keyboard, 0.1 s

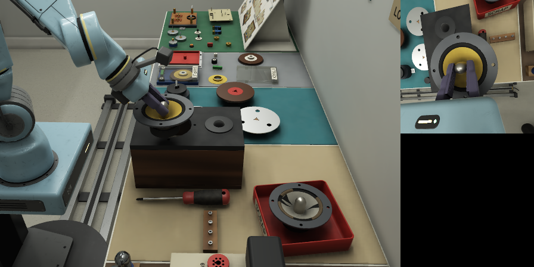R -78 432 663, 65 76 2, 4 -1 -100, 21. Base. Camera 641, 0 60 80, 100 1 0

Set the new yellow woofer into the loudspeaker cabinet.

> d3 f3 w16 x21
